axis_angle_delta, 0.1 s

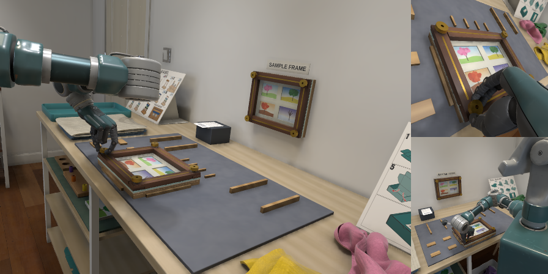R 434 -156 864, 1 0 -100, 25 -97 0, 17, tips 13 31 124, 23 63 126, 7 62 126, -10 43 56, -22 42 51. Base. Camera -231 -837 1188, 86 43 -27, 47 -88 10

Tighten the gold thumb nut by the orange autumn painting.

position: 0.0 0.1 0.0; rotation: 0.56 0.82 -0.14 0.3; gripper: 1.8; thumb: 0.0 -0.2 0.0; index: 0.0 0.1 0.0; middle: 0.0 0.1 0.0; ring: 0.0 0.0 0.0; little: 0.1 0.0 0.1
base: 0.0 0.0 0.0
